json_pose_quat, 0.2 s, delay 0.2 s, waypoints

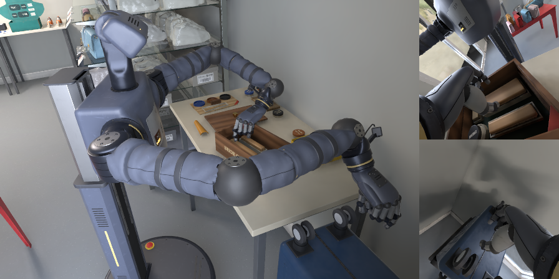R 700 -280 147, 0 0 -100, 60 -80 0, 30, tips 15 16 124, 15 78 126, 6 44 74, -10 40 66, -22 39 60. L 402 190 95, -18 -11 -98, 78 59 -21, 34, tips 16 -13 124, 15 -80 126, 6 -44 70, -10 -41 61, -22 -40 55. Base. Camera 352 -819 727, -7 84 -53, 100 4 -6
{"right": {"position": [0.700, -0.280, 0.147], "rotation": [0.001, 0.950, 0.313, 0.001], "gripper": 0.030, "thumb": [0.015, 0.016, 0.124], "index": [0.015, 0.078, 0.126], "middle": [0.006, 0.044, 0.074], "ring": [-0.010, 0.040, 0.066], "little": [-0.022, 0.039, 0.060]}, "left": {"position": [0.402, 0.190, 0.095], "rotation": [0.053, -0.442, -0.891, 0.090], "gripper": 0.034, "thumb": [0.016, -0.013, 0.124], "index": [0.015, -0.080, 0.126], "middle": [0.006, -0.044, 0.070], "ring": [-0.010, -0.041, 0.061], "little": [-0.022, -0.040, 0.055]}, "base": [0.000, 0.000, 0.000]}

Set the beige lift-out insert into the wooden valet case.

{"right": {"position": [0.700, -0.281, 0.147], "rotation": [0.002, 0.950, 0.313, 0.001], "little": [-0.021, 0.039, 0.060]}, "left": {"position": [0.405, 0.192, 0.121], "rotation": [0.055, -0.441, -0.891, 0.090], "index": [0.015, -0.079, 0.126], "middle": [0.006, -0.043, 0.073], "ring": [-0.010, -0.039, 0.065], "little": [-0.021, -0.038, 0.057]}}
